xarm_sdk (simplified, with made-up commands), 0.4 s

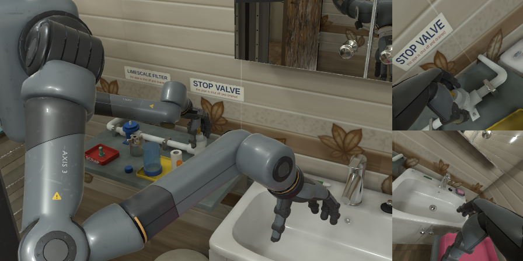R 389 -425 216, 0 1 -100, 100 0 0, 96, tips 17 -13 122, 29 106 123, 6 107 125, -18 107 121. L 568 183 71, 0 0 -100, -90 -44 0, 55, tips 17 -11 124, 27 -82 125, 6 -83 124, -13 -40 66. Base. Camera -158 -917 819, 48 74 -48, 82 -57 -5
right.set_servo_cartesian([388.6, -425.2, 216.3, 179.7, -0.5, 90.0])
right.set_gripper_position(850)
right.move_thumb(16.8, -12.7, 121.9)
right.move_index(29.1, 106.0, 123.5)
right.move_middle(5.6, 107.0, 124.6)
right.move_ring(-18.0, 106.8, 121.1)
left.set_servo_cartesian([567.5, 183.3, 71.1, -180.0, 0.0, -64.2])
left.set_gripper_position(486)
left.move_thumb(17.2, -11.1, 123.5)
left.move_index(26.8, -82.4, 124.6)
left.move_middle(5.6, -82.6, 124.2)
left.move_ring(-13.1, -40.5, 66.5)
base.move(0.0, 0.0, 0.0)

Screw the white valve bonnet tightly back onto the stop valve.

right.set_servo_cartesian([389.1, -424.7, 215.7, 179.7, -0.5, 90.0])
left.set_servo_cartesian([568.4, 184.1, 71.3, -179.4, 0.1, -14.8])
left.set_gripper_position(485)
left.move_thumb(17.3, -10.9, 123.5)
left.move_index(26.8, -82.9, 124.5)
left.move_middle(5.6, -82.5, 124.2)
left.move_ring(-13.3, -40.5, 65.8)
